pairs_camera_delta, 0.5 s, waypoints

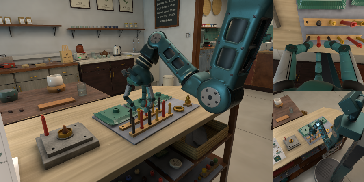R 18 60 625, 4 95 30, 97 -10 20, 36, tips 0 -26 152, 23 13 152, -23 13 152. Base. Camera 360, -4 -95 -30

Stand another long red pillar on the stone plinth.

position x=+1 y=+29 z=+10 rotation rx=-0.1 ry=+1.1 rz=+0.3 grip=-17 thumb thumb_x=+0 thumb_y=+10 thumb_z=+0 index index_x=-8 index_y=-4 index_z=+0 middle middle_x=+8 middle_y=-5 middle_z=+0 | base forward=+0 left=+0 turn_left=+0.0
